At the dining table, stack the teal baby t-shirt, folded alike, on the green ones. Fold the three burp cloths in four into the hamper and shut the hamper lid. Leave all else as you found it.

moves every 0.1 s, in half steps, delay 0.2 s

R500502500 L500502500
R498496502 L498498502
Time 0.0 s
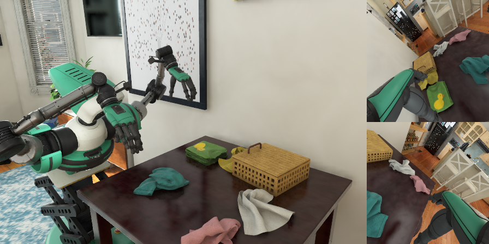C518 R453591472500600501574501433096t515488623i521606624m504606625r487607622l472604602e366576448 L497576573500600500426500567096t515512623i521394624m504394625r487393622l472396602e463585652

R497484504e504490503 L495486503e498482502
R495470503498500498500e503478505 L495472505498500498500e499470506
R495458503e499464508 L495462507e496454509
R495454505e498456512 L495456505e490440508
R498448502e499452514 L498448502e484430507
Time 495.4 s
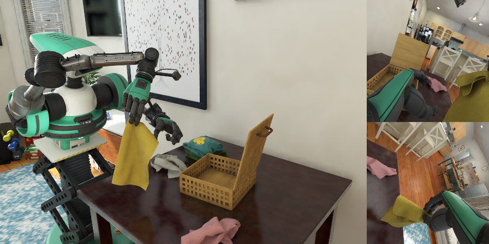C518 R460573476466594501496499400001t516542622i523558625m506557624r490542556l478542551e392531488 L480602502482544412405517528060t515490625i523416625m507415625r490460566l478461560e467624628

L477492480483484495500e465542455
L479492480483484495500e459542454
L479492482483482495500e456540453
L477490484483482495500e453534455
L474490485482484497500
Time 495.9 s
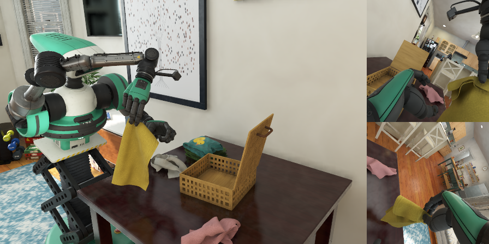C518 R460573476466594501496499400001t516542622i523558625m506557624r490542556l478542551e392531488 L475598496498530405404525510060t515490625i523416625m507415625r490460566l478461560e457637617

L474490487483484495500
L476490488485484495500
L476488488485484495500
L476488486483482495500
L478488484483484495500e476506461
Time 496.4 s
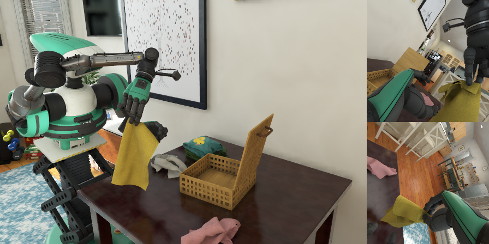C518 R460573476466594501496499400001t516542622i523558625m506557624r490542556l478542551e392531488 L469594492513515402405529491060t515490625i523416625m507415625r490460566l478461560e443645607

L480488484485486495500e506498465
L484490485487486496500e518494467
L490492488488488498500e515494470
L491492492492492499500e512494476
hold
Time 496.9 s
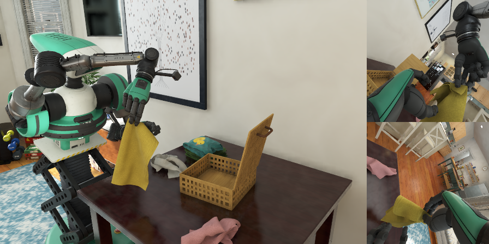C518 R460573476466594501496499400001t516542622i523558625m506557624r490542556l478542551e392531488 L464590488527501404408530475060t515490625i523416625m507415625r490460566l478461560e438647597

L498502500498500500500
hold
hold
L500502500
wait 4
L503502496t500496500i500505500m500504500e512496492
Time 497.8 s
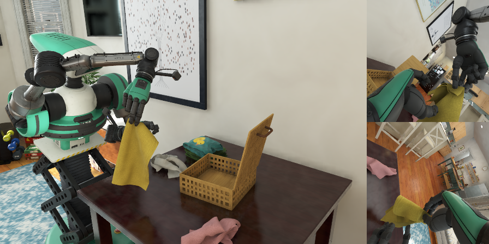C518 R460573476466594501496499400001t516542622i523558625m506557624r490542556l478542551e392531488 L463589487530497405409530470060t515490625i523416625m507415625r490460566l478461560e439646595

L507502493m500505500e522492490
L512502490t500499500i501500500m500501500e526490488
L514502488t500494499i500502500m500502500r500500499l501500499e525490486
L515500484t500499500i500501500r500500499l501500500e519492485
L517500483502500498500t500495500i500504500m500503500l500500499
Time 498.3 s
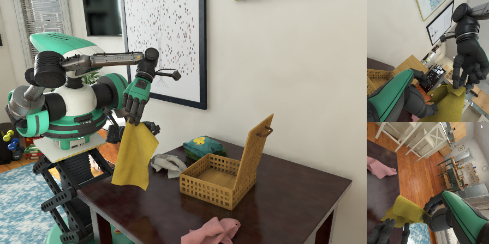C518 R460573476466594501496499400001t516542622i523558625m506557624r490542556l478542551e392531488 L465589485530496405409530470054t515487625i524419625m507419625r490460566l478461560e443645594

L517500485t500501500i500501500m500501500r500500501l500500501
L517502485l500500501
L519502485i500499500
L521502487
L522502492l500500499
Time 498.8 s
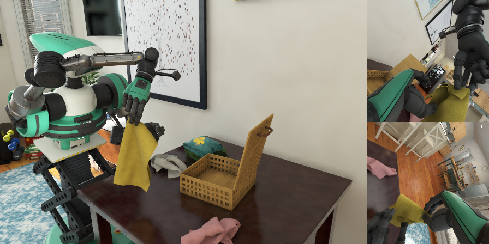C518 R460573476466594501496499400001t516542622i523558625m506557624r490542556l478542551e392531488 L470589481530497405410531470048t515485624i524421625m507421625r490460566l479461560e446643591

L523502496r500500499
L520502504500504500500
L518500511502506498500e507500518
L516500515505508497500
L515498517502510498500
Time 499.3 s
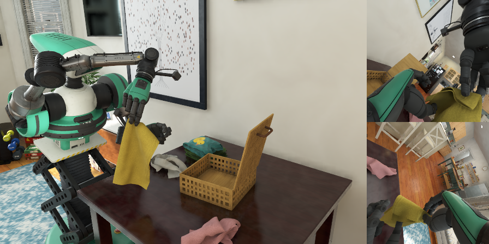C518 R460573476466594501496499400001t516542622i523558625m506557624r490542556l478542551e392531488 L476589479529497404409531471049t515485624i524421625m507421625r490460566l479461559e449642591

L515496517502510498500
L515496517502508498500
L514496515502506498500
L510498510502504498500
L505498507
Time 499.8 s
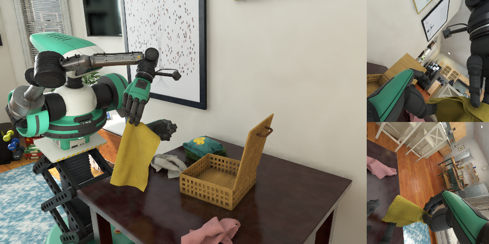C518 R460573476466594501496499400001t516542622i523558625m506557624r490542556l478542551e392531488 L480588484520500402408533481050t515485624i524421625m507421625r490460566l479461559e453641598

L502500502
hold
hold
hold
hold
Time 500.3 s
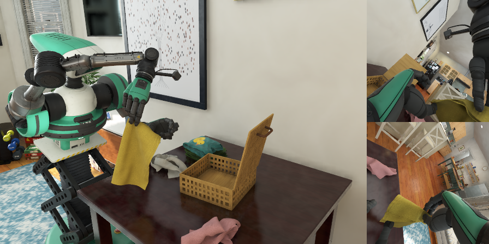C518 R460573476466594501496499400001t516542622i523558625m506557624r490542556l478542551e392531488 L481587485519500402408534482050t515485624i524421625m507421625r490460566l479461559e454640600

hold
hold
hold
hold
hold
